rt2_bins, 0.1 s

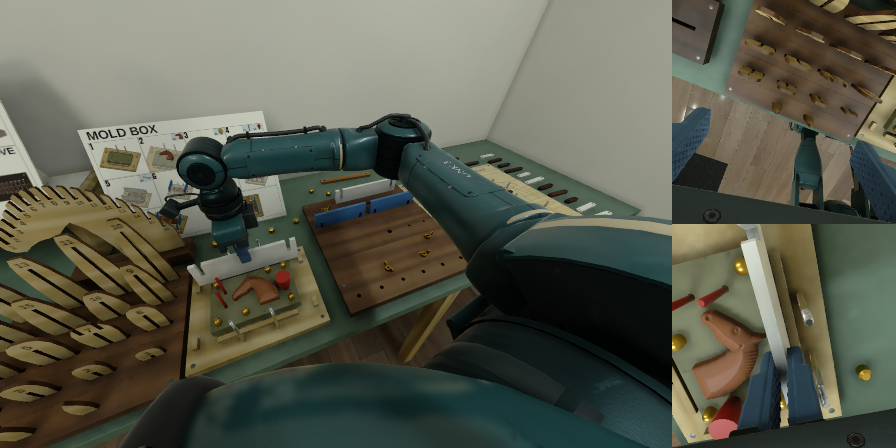R 457 -37 72, 0 0 -100, 98 -18 0, 7. L 438 325 298, 0 0 -100, 0 -100 0, 110. Base. Head -31 43. Camera 100 -43 440, 62 -38 -68, -52 -85 0

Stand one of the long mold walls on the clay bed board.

0 129 129 128 130 129 128 255 128 128 128 128 128 128 0 128 128 128 128 128
